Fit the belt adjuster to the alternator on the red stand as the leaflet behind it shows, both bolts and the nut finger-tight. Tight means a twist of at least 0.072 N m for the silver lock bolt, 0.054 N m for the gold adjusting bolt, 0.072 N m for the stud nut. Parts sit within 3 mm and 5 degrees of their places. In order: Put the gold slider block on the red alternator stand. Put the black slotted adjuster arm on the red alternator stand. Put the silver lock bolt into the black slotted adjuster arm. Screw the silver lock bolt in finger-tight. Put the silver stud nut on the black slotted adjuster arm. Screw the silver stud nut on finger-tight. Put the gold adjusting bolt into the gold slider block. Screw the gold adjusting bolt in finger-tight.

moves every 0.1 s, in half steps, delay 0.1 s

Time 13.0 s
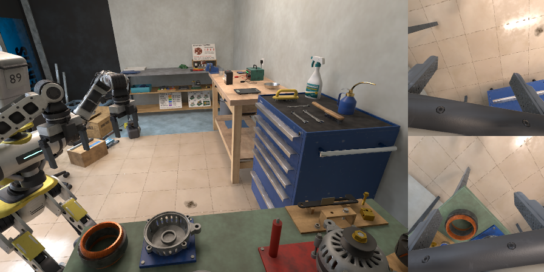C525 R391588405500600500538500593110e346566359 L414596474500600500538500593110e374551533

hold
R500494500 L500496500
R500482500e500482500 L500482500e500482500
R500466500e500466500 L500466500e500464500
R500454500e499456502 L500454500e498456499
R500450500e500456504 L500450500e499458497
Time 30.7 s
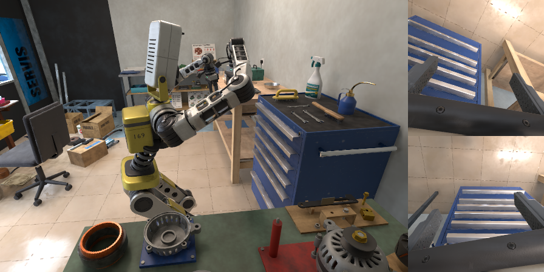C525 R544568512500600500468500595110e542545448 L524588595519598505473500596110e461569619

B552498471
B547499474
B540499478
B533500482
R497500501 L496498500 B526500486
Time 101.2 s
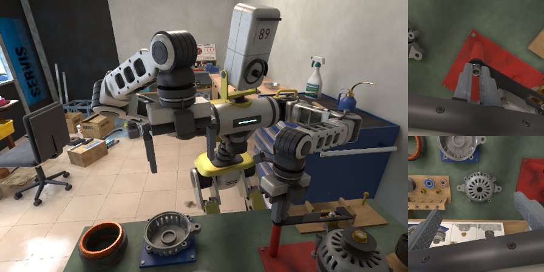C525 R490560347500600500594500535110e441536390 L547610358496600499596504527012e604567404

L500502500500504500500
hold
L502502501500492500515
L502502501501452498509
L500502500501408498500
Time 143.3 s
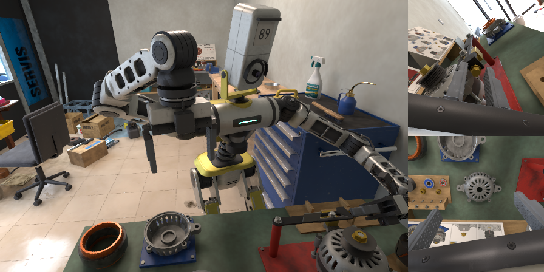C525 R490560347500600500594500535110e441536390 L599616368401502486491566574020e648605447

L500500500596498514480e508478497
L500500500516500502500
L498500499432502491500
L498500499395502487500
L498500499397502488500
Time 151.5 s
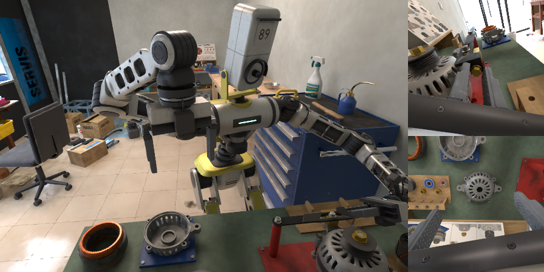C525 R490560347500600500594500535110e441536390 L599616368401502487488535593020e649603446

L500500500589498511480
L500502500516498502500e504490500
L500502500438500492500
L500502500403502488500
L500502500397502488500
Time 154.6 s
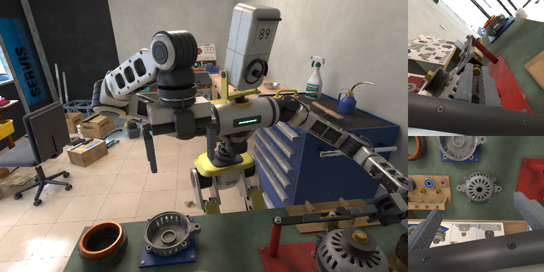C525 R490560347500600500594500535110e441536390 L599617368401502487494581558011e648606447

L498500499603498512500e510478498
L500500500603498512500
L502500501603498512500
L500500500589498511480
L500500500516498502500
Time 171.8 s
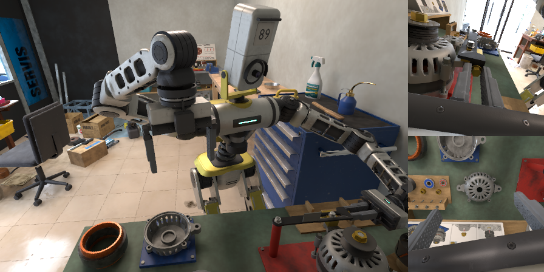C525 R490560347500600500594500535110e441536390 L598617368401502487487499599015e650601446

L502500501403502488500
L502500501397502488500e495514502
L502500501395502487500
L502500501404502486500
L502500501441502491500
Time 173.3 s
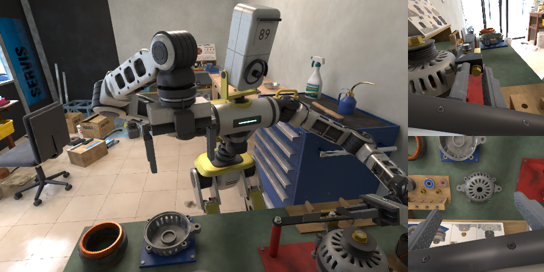C525 R490560347500600500594500535110e441536390 L598616368401502487490554584014e648604446

L498500499395502487500
L498500499434502492500
L498500499477500497500e500498500
hold
hold
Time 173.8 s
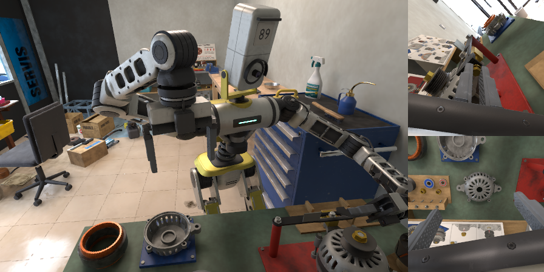C525 R490560347500600500594500535110e441536390 L598617368401502486495588547011e647606447

hold
hold
L498500499543500505514
L498500499589498511509
L500500500603498512500
L502500501602498514500
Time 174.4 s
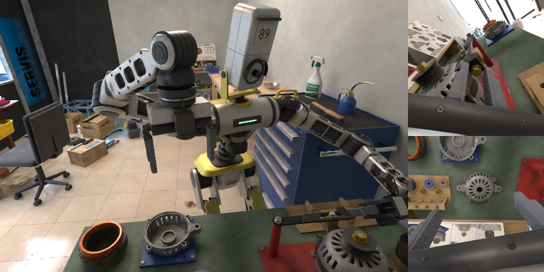C525 R490560347500600500594500535110e441536390 L598616368401502487492568573020e648605446

L502500501602498514500e510476498
L500500500590498511480
L500498500517500501500
L498498499438500492500
L498498499403502488500
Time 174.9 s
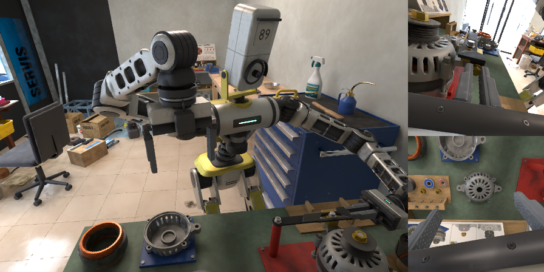C525 R490560347500600500594500535110e441536390 L598617368401503487487511599011e649602446

L498498499395502487500
L498498499395502487500e493516501
L498498499403502488500
L498498499440502493500
hold
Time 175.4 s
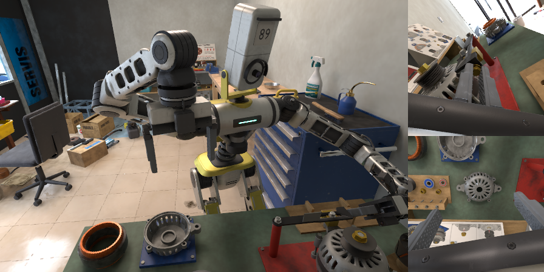C525 R490560347500600500594500535110e441536390 L598617368401502486495586551011e647606447

hold
L499500502500500500500
hold
L499500502508500501514
L498500499543500505509
L498500499582500510500
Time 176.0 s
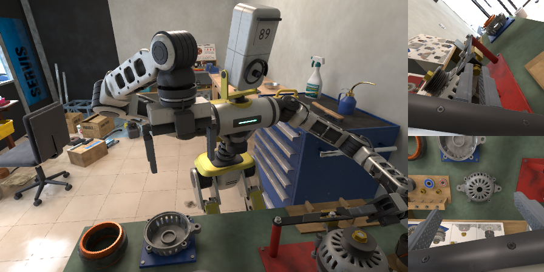C525 R490560347500600500594500535110e441536390 L598617368401502486495587550012e647606447

L500500500600498513500
L502500501603496512500e513474501
L502500501603496512500
L500500500588498513480
L500500500516500502500
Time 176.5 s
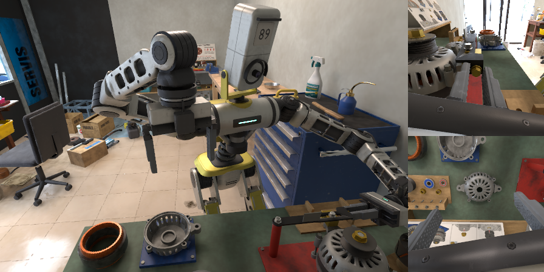C525 R490560347500600500594500535110e441536390 L598617368401502486486507599012e650601446

L498500499438502492500
L498500499403502488500
L498500499395502487500e495516502
L498500499395502487500
L498500499403502488500
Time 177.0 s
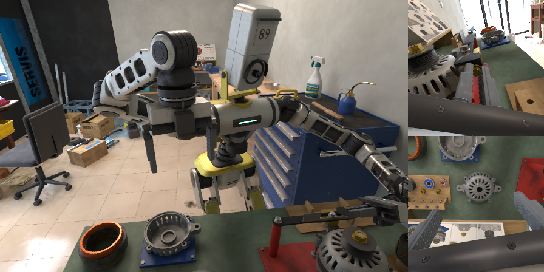C525 R490560347500600500594500535110e441536390 L598617368401502486491565575011e648605447

L498500499440502493500
L498500499480500496500
hold
hold
L498500499543500505515
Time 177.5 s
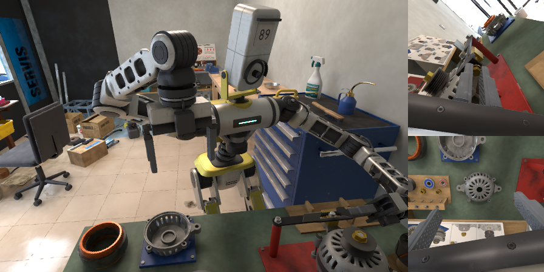C525 R490560347500600500594500535110e441536390 L598616368401502486495588547011e647607447

L498500499589498511509
L500500500603498512500e510476498
L502500501603498512500
L503500499603496512500
L500500500589498511480
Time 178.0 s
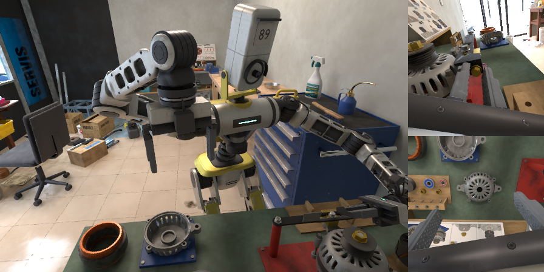C525 R490560347500600500594500535110e441536390 L598616368401502487488525596020e649602446

L500500500516500502500
L498498499438502494500e496510500
L498498499403502488500
L498498499395502487500
L498498499395502487500
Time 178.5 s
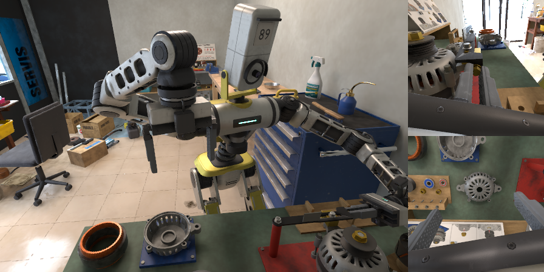C525 R490560347500600500594500535110e441536390 L598617368401503487490548587011e648604446

L498498499405502489500e495512502
L500498500440502493500
hold
hold
L500500500500500500500
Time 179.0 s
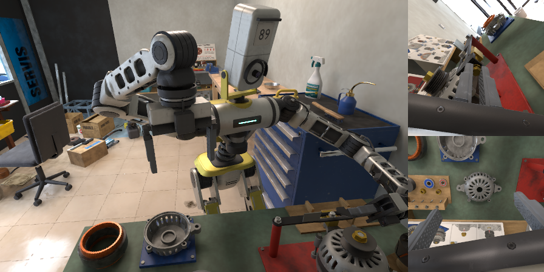C525 R490560347500600500594500535110e441536390 L598617368401502486496588548011e648606447

hold
L500500500508500501514
L500500500543500505509
L500500500582498510500
L499500502600498513500
L499500502602498514500
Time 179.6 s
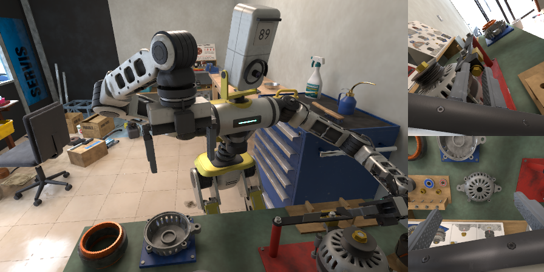C525 R490560347500600500594500535110e441536390 L598616368401502487491560579020e648604446

L500500500603498512500e508478497
L500500500589498511480
L500500500516498502500
L500500500438500492500
L498500499403502488500
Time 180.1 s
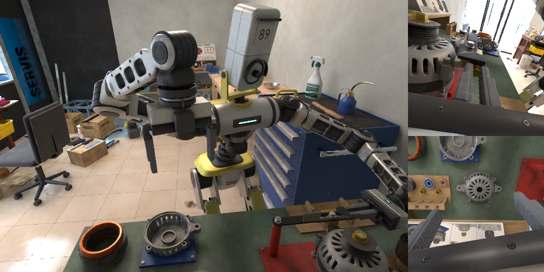C525 R490560347500600500594500535110e441536390 L598616368401502486487512598011e649602446

L498500499397502488500e493516501
L498500499395502487500
L498500499404502486500
L498500499441502491500
L501500498479500498500
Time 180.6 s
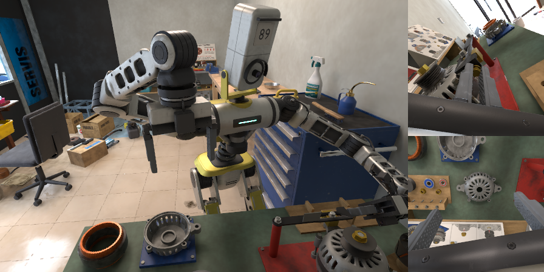C525 R490560347500600500594500535110e441536390 L598616368401502487495586551011e647607447

hold
hold
L499500497545498506515
L499500497589498511509
L500500500603498512500e510476496
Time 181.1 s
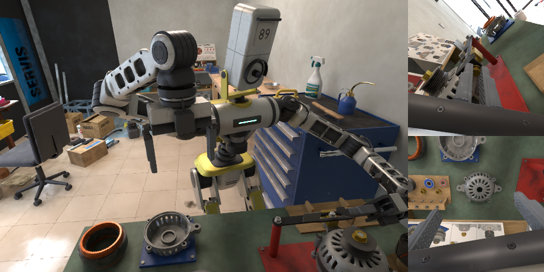C525 R490560347500600500594500535110e441536390 L598616368401502486494581558019e647606447

L502500501603498512500
L500500500602498514500
L500500500589498511480
L500500500517498501500
L498500499438502492500e497506501
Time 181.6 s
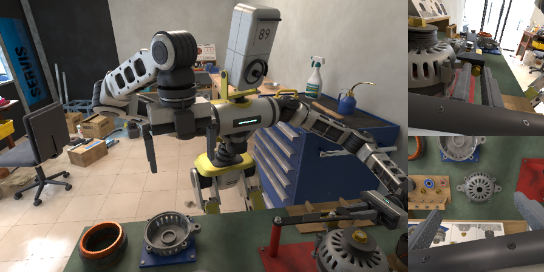C525 R490560347500600500594500535110e441536390 L598617368401502487487500599011e649601446

L498500499403502488500
L498500499395502487500
L498500499395502487500
L498500499403502488500
L498500499440502493500
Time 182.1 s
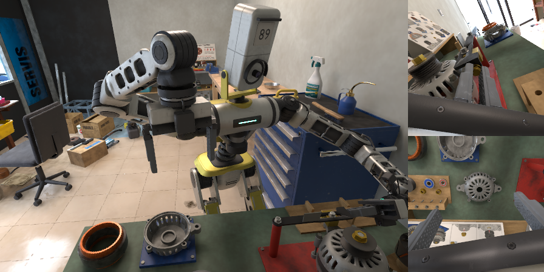C525 R490560347500600500594500535110e441536390 L598617368401502486493578562011e647607447

hold
hold
hold
L498500499543500505514e507484499
L498500499587498510509
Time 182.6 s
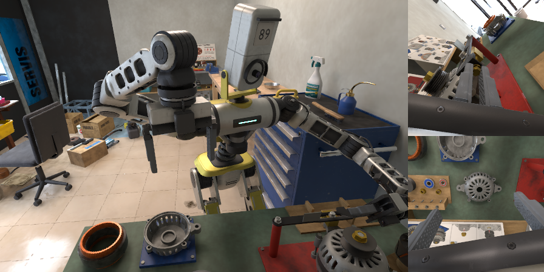C525 R490560347500600500594500535110e441536390 L598617368401502487494586551011e648606446

L500500500603498512500
L502500501603498512500
L500500500603498512500
L500500500589498511480e507480499
L500500500516500502500
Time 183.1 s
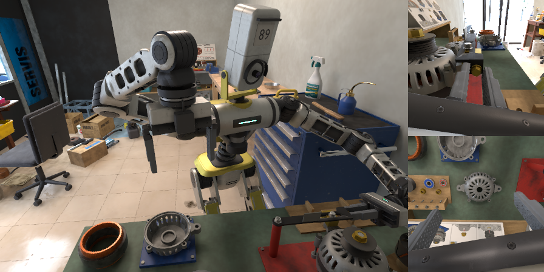C525 R490560347500600500594500535110e441536390 L598617368401502487487515598020e649602446

L501500498438500494500
L498500499401500487500
L498500499395502487500
L498500499397502488500e493514501
L498500499405502489500
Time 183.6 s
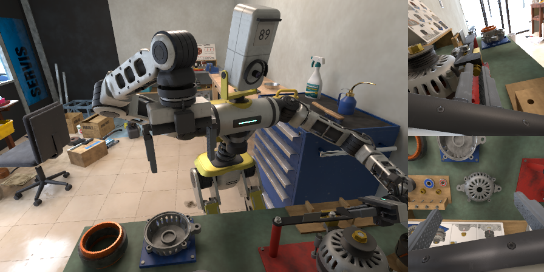C525 R490560347500600500594500535110e441536390 L598617368401502487490557581011e648605446

L498500499441502491500
L500500500478500495500
hold
hold
L498500499545500506515
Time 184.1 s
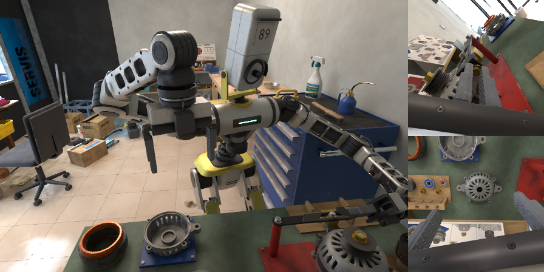C525 R490560347500600500594500535110e441536390 L598617368401502486495588547011e647606447

L498500499589498511509
L500500500603498512500
L502500501603498512500e509478499
L502500501603496512500
L500500500589498511480
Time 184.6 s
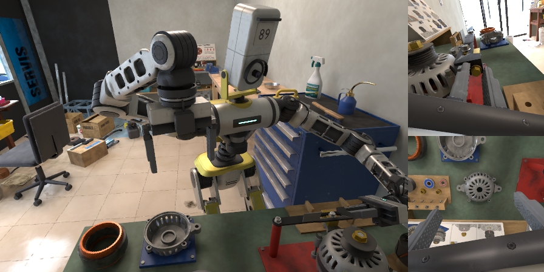C525 R490560347500600500594500535110e441536390 L598616368401502487488525596020e649602446

L500500500516500502500
L498500499438502494500e497506503
L498500499401502487500
L498500499395502487500
L498500499397502488500
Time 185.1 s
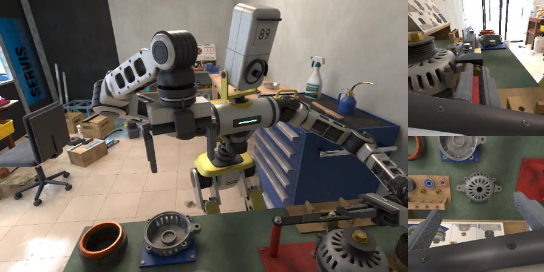C525 R490560347500600500594500535110e441536390 L598617368401502487489549587011e648604446

L498500499405502489500
L498500499440502493500
L498500499480500496500
hold
hold
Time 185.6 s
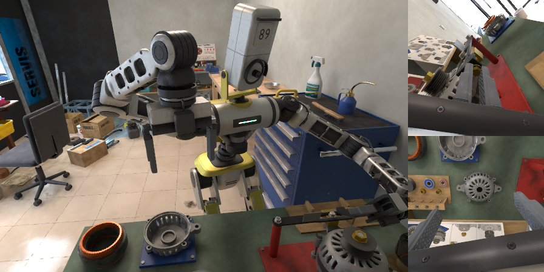C525 R490560347500600500594500535110e441536390 L598617368401502486495588547011e647607447

L498500499543500505514
L498500499587498510509e510478498
L500500500603498512500
L502500501605498513500
L500500500603496512500
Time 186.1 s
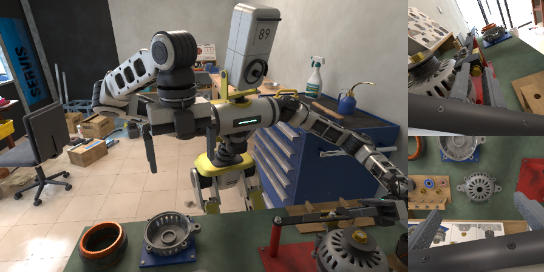C525 R490560347500600500594500535110e441536390 L598616368401502487490553584020e648604446

L500500500589496511480
L502500501516500502500
L503500499440502493500e497506501
L500500500403502488500
L498500499397500488500
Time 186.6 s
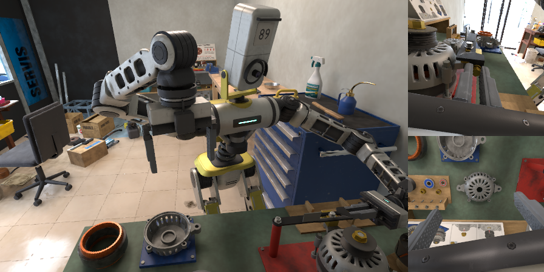C525 R490560347500600500594500535110e441536390 L598616368401502487488529595011e649603446

L498500499397502488500
L498500499405502489500e493514501
L500500500442502493500
L500500500480500496500
hold
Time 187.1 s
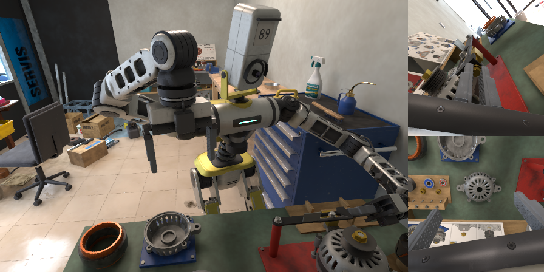C525 R490560347500600500594500535110e441536390 L598616368401502487495587549011e648606447

hold
L498500499543500505515
L498500499589498511509
L500500500603498512500
L502500501602498514500
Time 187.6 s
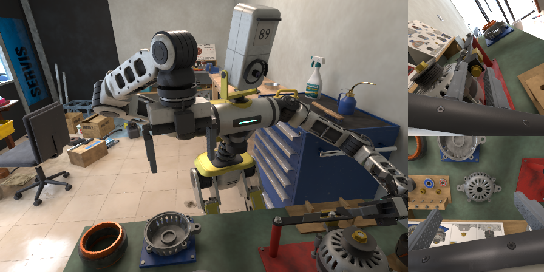C525 R490560347500600500594500535110e441536390 L598617368401502487490559580020e648604446

L500500500602498514500e508478497
L500500500590498511480
L500500500525500502500
L500500500461500495500
L500500500457500495500
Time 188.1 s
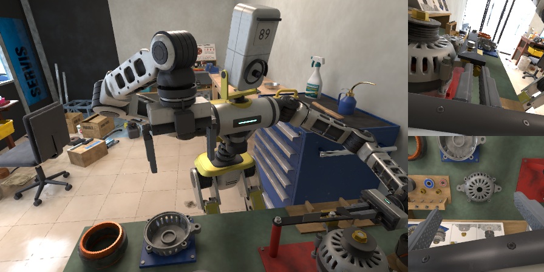C525 R490560347500600500594500535110e441536390 L598616368401502487487505599011e649602446

hold
hold
hold
L500500500461500495500
L500500500424500490500
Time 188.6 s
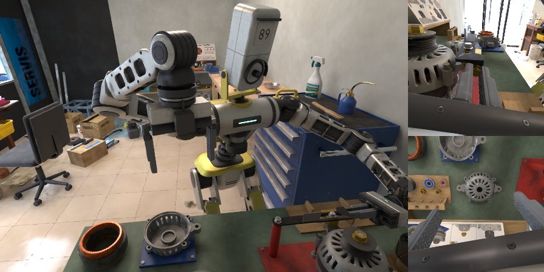C525 R490560347500600500594500535110e441536390 L598616368401502487487519597011e649602446

L500500500411502489500e495512502
L500500500416502489500
L500500500447500493500
L500500500482500497500
hold
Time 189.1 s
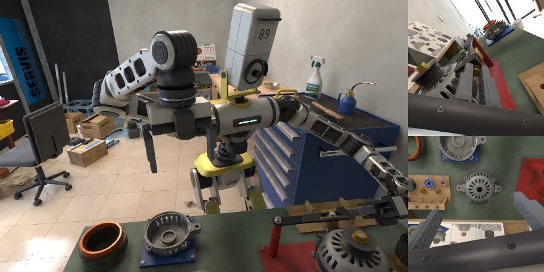C525 R490560347500600500594500535110e441536390 L598616368401502486493577563011e648606447

hold
L500500500543500505515
L500500500587498510509
L498500499603498512500
L500500500603498512500e509478495
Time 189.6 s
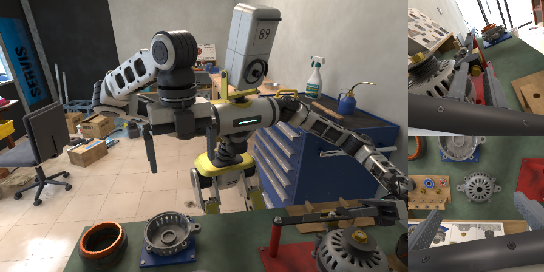C525 R490560347500600500594500535110e441536390 L598616368401502487489545589020e649603446

L500500500602498514500
L500500500590498511480
L500500500525498502500
L498500499461500495500
L498500499458500496500
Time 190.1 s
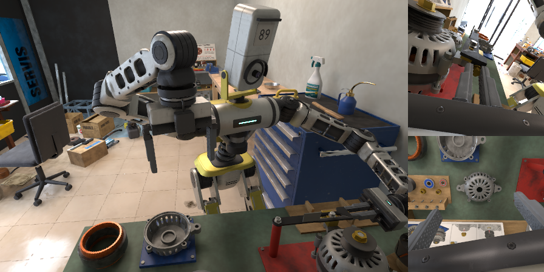C525 R490560347500600500594500535110e441536390 L598616368401502487486482598011e650600446

L498500499484500498500
hold
L498500499498500499500
hold
L498500499492500499500
L498500499461500495500e500500500
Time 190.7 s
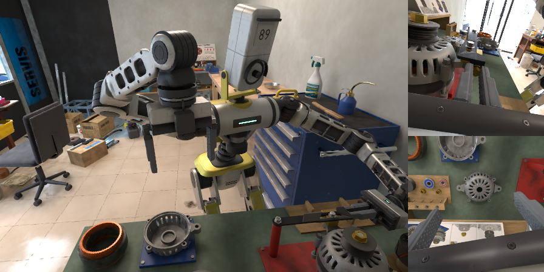C525 R490560347500600500594500535110e441536390 L598616368401502487487502599011e649602446

L498500499428502492500
L498500499411502489500
L498500499414500488500
L498500499445500492500
L498500499479500498500
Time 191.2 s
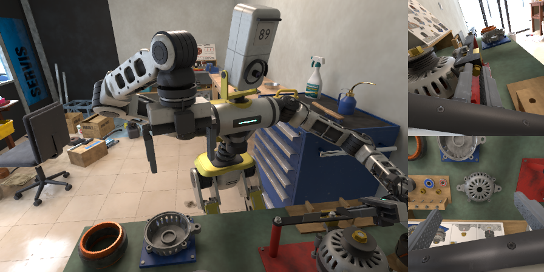C525 R490560347500600500594500535110e441536390 L598616368401502486491562578012e648605447

hold
hold
L500500500500500500515
L500500500500500500510
hold
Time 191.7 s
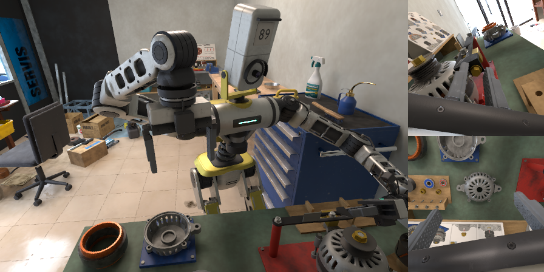C525 R490560347500600500594500535110e441536390 L598616368401502487491565575022e648605446

hold
L504500500500500500503
L527494503
L550482504500500500509
L548452505
L529422503500500500511e518462508
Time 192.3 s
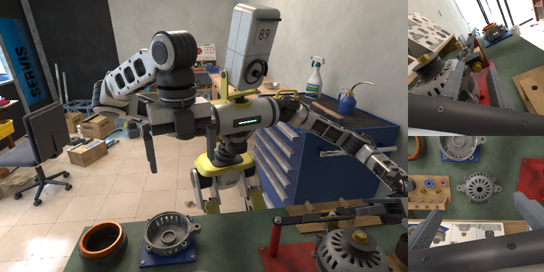C525 R490560347500600500594500535110e441536390 L604615368401502487491566575034e649604447

L516404502e519456506
L511406500500500500505
L509426499
L504450500
L502474501
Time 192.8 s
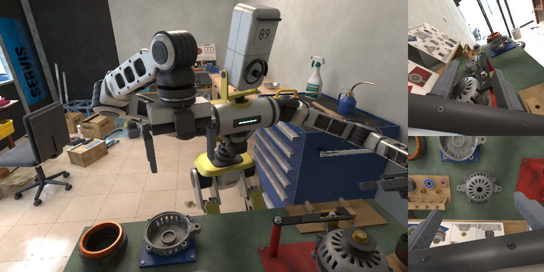C525 R490560347500600500594500535110e441536390 L609591369401502486491566575050e653593447

hold
hold
hold
hold
hold
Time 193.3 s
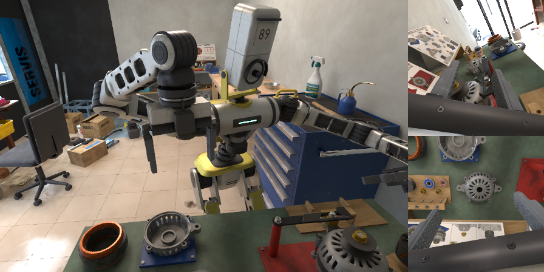C525 R490560347500600500594500535110e441536390 L609589369401502486491565575050e653593448

hold
hold
hold
hold
hold
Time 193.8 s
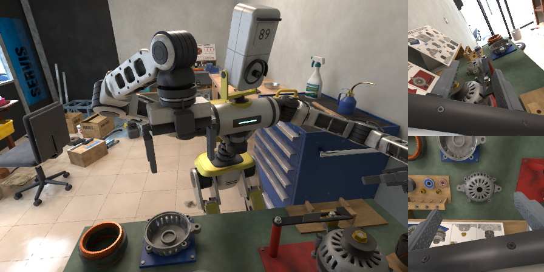C525 R490560347500600500594500535110e441536390 L609589369401502486491566575050e653593448

done
